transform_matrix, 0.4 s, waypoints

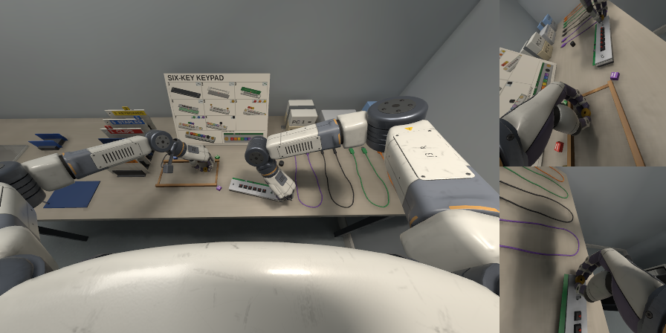R 369 -118 40, 0 0 -100, -58 -82 0, 12, tips 15 33 124, 23 60 125, 6 60 125, -10 43 56, -22 41 51. L 490 193 17, 0 0 -100, -26 97 0, 12, tips 15 -34 124, 24 -62 125, 6 -59 125, -10 -40 63, -21 -39 56. Base. Head 0 58. Camera 119 0 628, 53 0 -85, 0 -100 0
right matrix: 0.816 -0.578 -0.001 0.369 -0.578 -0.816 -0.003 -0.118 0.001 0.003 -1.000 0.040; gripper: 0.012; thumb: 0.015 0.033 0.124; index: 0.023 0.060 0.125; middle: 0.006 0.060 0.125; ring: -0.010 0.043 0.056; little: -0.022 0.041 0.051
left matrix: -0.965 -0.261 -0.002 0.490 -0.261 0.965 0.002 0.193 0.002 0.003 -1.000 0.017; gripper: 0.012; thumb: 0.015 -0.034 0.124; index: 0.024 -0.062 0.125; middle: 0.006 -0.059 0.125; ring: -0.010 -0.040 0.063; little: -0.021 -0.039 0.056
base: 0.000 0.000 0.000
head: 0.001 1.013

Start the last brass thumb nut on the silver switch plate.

right matrix: 0.816 -0.578 0.000 0.369 -0.578 -0.816 -0.002 -0.118 0.001 0.002 -1.000 0.040; gripper: 0.000; thumb: 0.016 0.046 0.120; index: 0.022 0.052 0.122; middle: 0.005 0.054 0.122; little: -0.021 0.041 0.051
left matrix: -0.900 -0.436 -0.002 0.476 -0.436 0.900 0.000 0.174 0.002 0.001 -1.000 0.046; gripper: 0.000; thumb: 0.016 -0.047 0.120; index: 0.023 -0.056 0.123; middle: 0.006 -0.053 0.122; ring: -0.010 -0.041 0.058; little: -0.021 -0.040 0.053
head: 0.002 1.013
